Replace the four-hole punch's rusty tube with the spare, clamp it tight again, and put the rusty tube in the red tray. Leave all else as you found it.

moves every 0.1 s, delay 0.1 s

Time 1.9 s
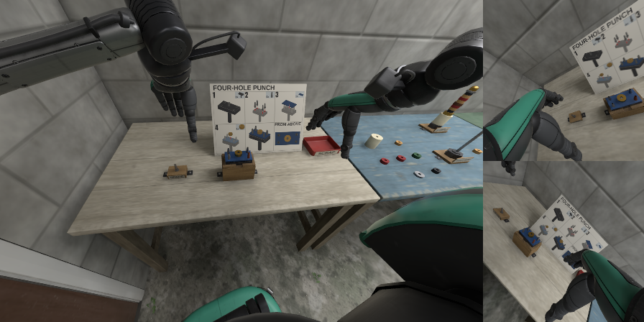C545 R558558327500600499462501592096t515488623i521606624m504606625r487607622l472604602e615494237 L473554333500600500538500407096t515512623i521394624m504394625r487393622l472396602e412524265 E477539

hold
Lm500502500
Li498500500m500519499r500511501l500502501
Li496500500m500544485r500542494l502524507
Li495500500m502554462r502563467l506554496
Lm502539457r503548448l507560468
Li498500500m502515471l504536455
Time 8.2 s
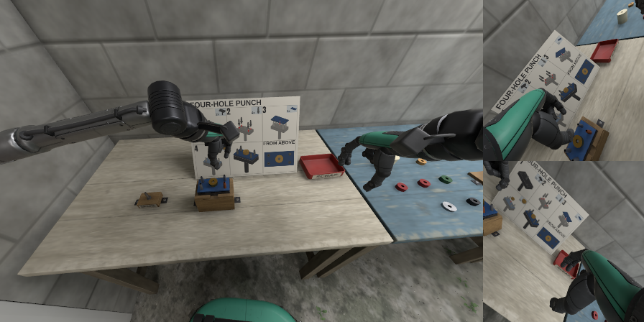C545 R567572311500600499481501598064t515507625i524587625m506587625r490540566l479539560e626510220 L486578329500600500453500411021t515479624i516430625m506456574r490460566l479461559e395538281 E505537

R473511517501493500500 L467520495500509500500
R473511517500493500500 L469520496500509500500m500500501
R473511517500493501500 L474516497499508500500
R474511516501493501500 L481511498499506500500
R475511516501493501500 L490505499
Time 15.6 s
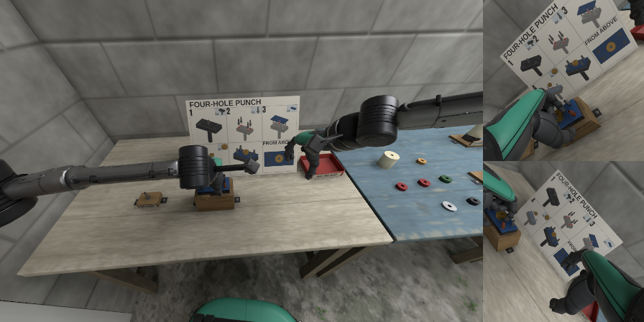C545 R542583327500600500459500591065t515507624i524587625m506587625r490540566l479539560e609496255 L483598322501600501506501400021t519478624i516427625m506456574r490460566l478461559e400551283 E505537

L479500503i498501500
L478501495i498505500
L481500503i498508500
L486500528i499509499
L495499537i500503499
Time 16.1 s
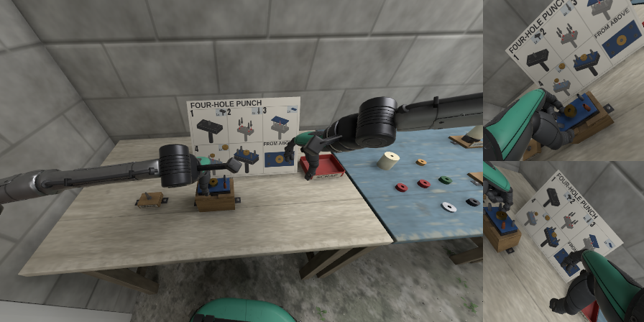C544 R542584327500600500459500591065t515507624i524587625m506587625r490540566l479539560e609496255 L475598325500600500506500400022t515479624i514427626m506456574r490460566l478461559e393549277 E505537

L506499521i501500500
L513499503i501498500
L517499495e511501511
L520499496t505499500
L522499503t510499500
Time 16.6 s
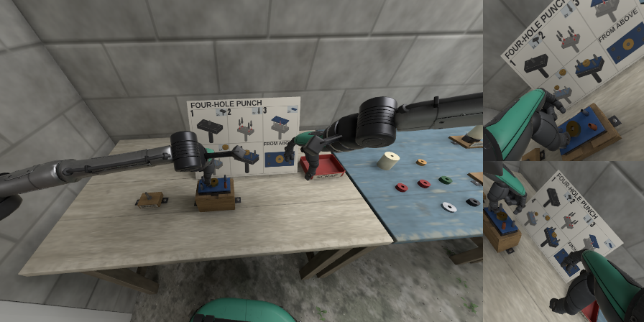C545 R542584327500600500459500591065t515507624i524587625m506587625r490540566l479539560e610496255 L478598332500600500507500400024t506481624i515427625m506456574r490460566l478461559e397549281 E505537

L521499495t514495501
L516499472t515488500
L506500464
L494500480t499499500
L486500497t496501500
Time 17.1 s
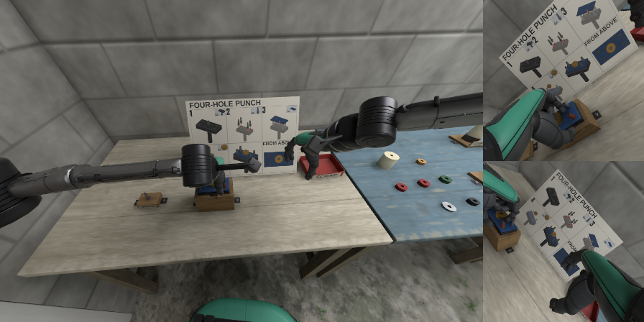C545 R542584327500600500459500591065t515507624i524587625m506587625r490540566l479539560e609496255 L484598322500600501507501400021t520477624i515427625m506456574r490460566l478461559e401551283 E505537

L483500504t495502500
L479500502e483492487
L477501495i498504500e483491485
L480500503i498508500
L487499528i499509499
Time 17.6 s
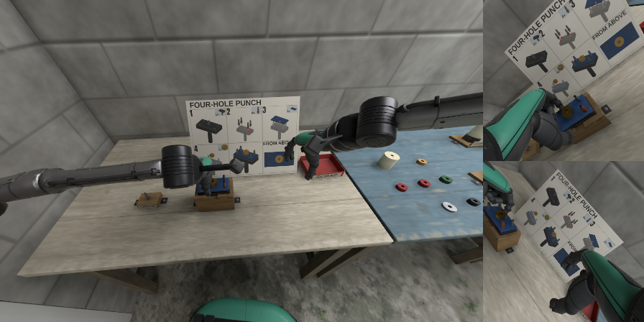C545 R542584327500600500459500591065t515507624i524587625m506587625r490540566l479539560e609496254 L476598322500600501506501400025t515479624i515423626m506456574r490460566l478461559e394548277 E505537

L495499537i499503499
L506500521i500499500
L513500503
L517499495
L519499496t505499501
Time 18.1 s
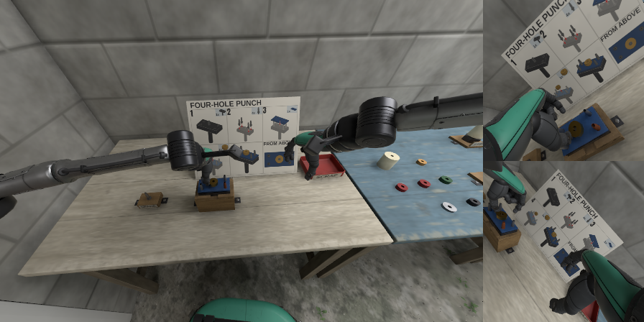C545 R542584327500600500459500591065t515507624i524587625m506587625r490540566l479539560e609496255 L476598332500600500507500400023t509480624i515427625m506456574r490460566l478460559e396549279 E505537

L522499503t510499501
L521499495t514496501e513501512
L517499472t516489500e506501505
L506500464t507491500
L494499479t499498500
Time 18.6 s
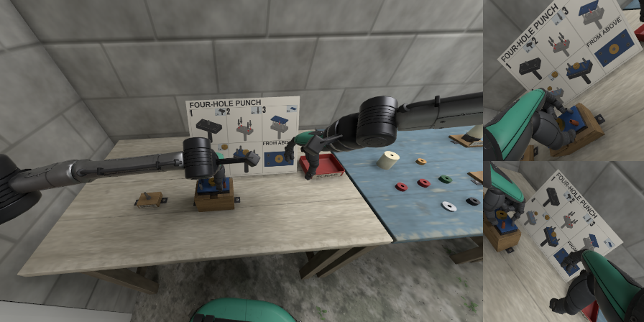C545 R542584327500600500459500591065t515507624i524587625m506587625r490540566l479539560e609496254 L485598324500600500506500400022t519479624i515427625m506456574r490460566l478460559e401550284 E505537

L486500496t496501500
L483500504t496502500
L478501503
L474501495i498505499
L479500490i498508499
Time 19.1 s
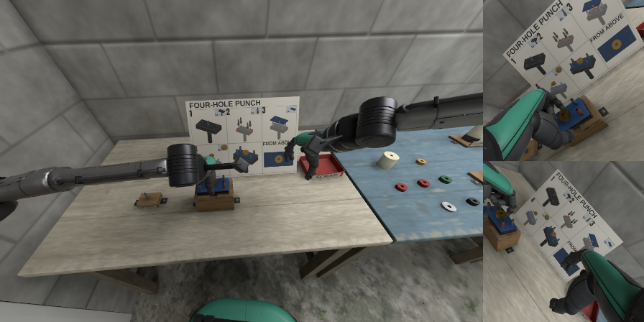C545 R542584327500600500459500591065t515507624i524587625m506587625r490540566l479539560e609496254 L477598323500600501506501400026t516479625i515421626m506456574r490460566l478460559e395549279 E505537

L491499492i500508499
Li500501500
hold
hold
hold
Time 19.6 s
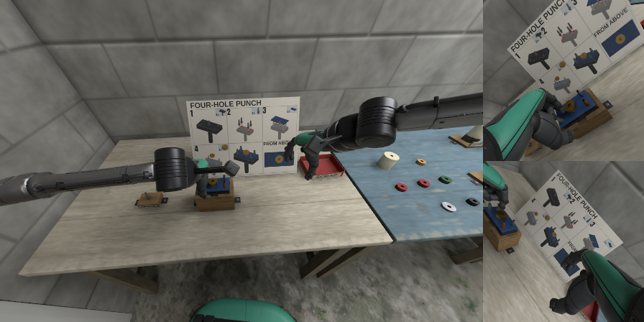C545 R542584327500600500459500591065t515507624i524587625m506587625r490540566l479539560e609496255 L474598321500600500507500400022t515479625i515428625m506456574r490460566l478460559e391548275 E505537

L496499524
L495499544
L502499533e509498511
L511500510e509499511
L516500497
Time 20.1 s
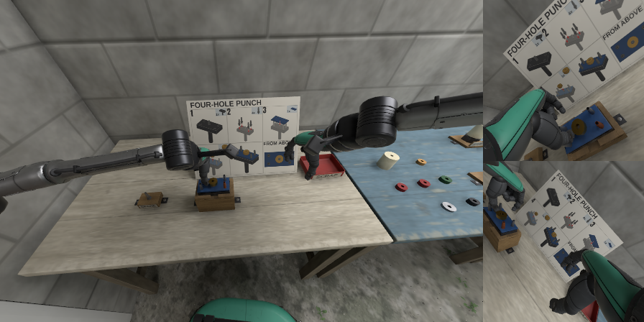C545 R542584327500600500459500591065t515507624i524587625m506587625r490540566l479539560e609496254 L474598332500600500507500400023t515480625i515428625m506456574r490460566l478460559e394548278 E505537

L518499495
L520499500t506500500
L521499502t511498500
L520499484t514493500
L513499465t512488500
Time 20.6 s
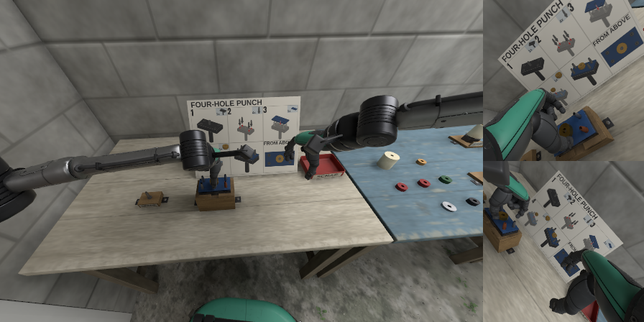C545 R542583327500600500459500591065t515507624i524587625m506587625r490540566l479539560e609496255 L483597331500600500506500400030t512486624i515428625m506456574r490460566l478460559e400549284 E505537

L500500470t503495500
L489500489t498499500
L484500502t496501500e487494490
L480501505e485492488
L477501499
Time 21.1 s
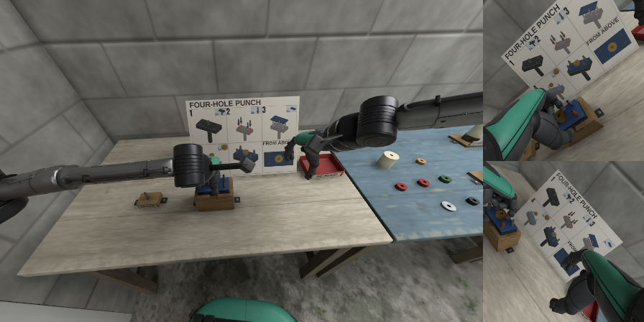C545 R542584327500600500459500591065t515507624i524587625m506587625r490540566l479539560e609496255 L481597323501600501506501400024t516478624i516423626m506456574r490460566l478460559e398550281 E505537

L479501495
L484500514i500507499
L490499537
L501499531i500501500
L510499511i500499500
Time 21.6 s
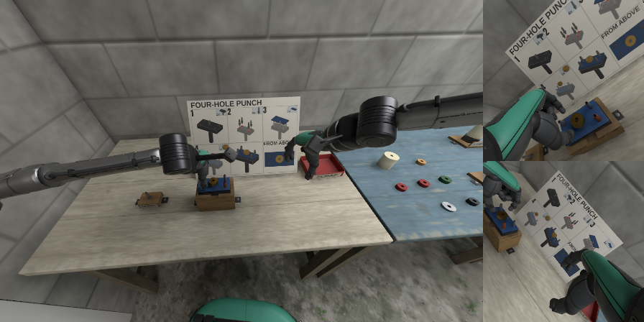C544 R542583327500600500459500591065t515507624i524587625m506587625r490540566l479539560e609496255 L473598332500600500507500400022t515479624i515428625m506456574r490460566l478460559e393548277 E505537

L515499498
L518499495
L521499499t506500501e515501514
L522499502t511499501
L520499484t516494501
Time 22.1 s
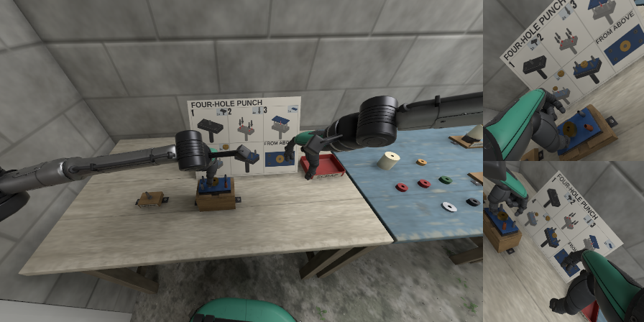C545 R542583327500600500459500591065t515507624i524587625m506587625r490540566l479539560e610496255 L481597332500600500506500400031t504487624i515427625m506456574r490460566l478460559e399549283 E505537

L513499465t515488500
L501500470t504494500
L490499489t497499500
L484500501t495501500
L480501504
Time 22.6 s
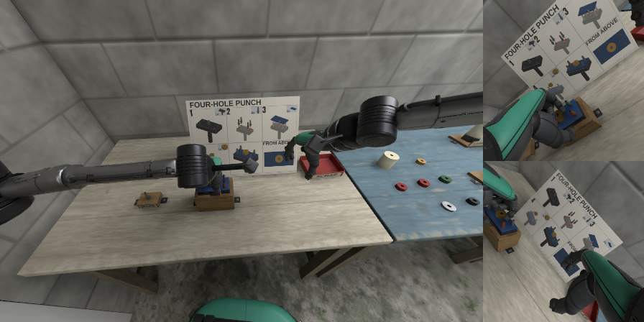C545 R542583327500600500459500591065t515507624i524587625m506587625r490540566l479539560e609496255 L483597322501600501506501400022t517478625i516425625m506456574r490460566l478460559e399550283 E505537

L477501499i498504500
L479500495i498507500
L484500515i500509500e492493493
L491499537i500504500e501494503
L501499531i501500500
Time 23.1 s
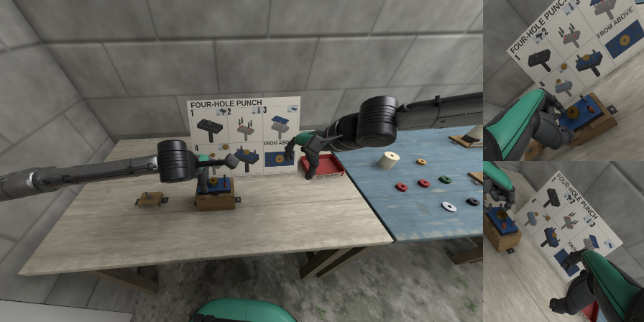C544 R542583327500600500459500591065t515507624i524587625m506587625r490540566l479539560e610496255 L474597328500600501507501400021t515479625i515429626m506456574r490460566l478460559e393548277 E505537

L510500511i500498500
L515499498
L518499495
L521499499t507500500
L522499502t512499501
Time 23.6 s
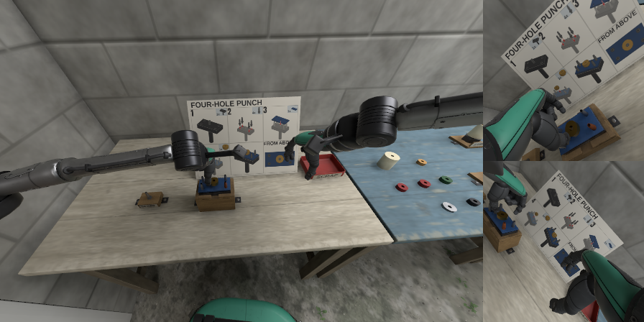C545 R542583327500600500459500591065t515507624i524587625m506587625r490540566l479539560e610496255 L479598332500600500507500400025t504482624i515427626m506456574r490460566l478460559e398548281 E505537

L519499484t516494501
L512499465t513488500e502503501
L501500470t503495500e496499497
L490499489t497499500
L484499502t495501500
